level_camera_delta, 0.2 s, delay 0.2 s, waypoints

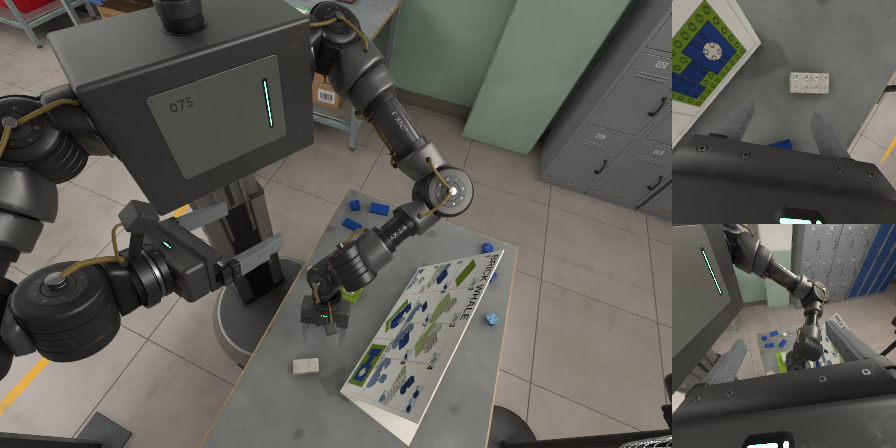R -116 387 265, 63 31 71, 77 -22 -60, 110. L -10 853 247, -5 92 -39, -99 -1 12, 78. Base. Camera 1715, 2 82 57, 100 -3 0

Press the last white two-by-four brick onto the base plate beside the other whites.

R500500500500500500500 L478499478501489500500 B500500500
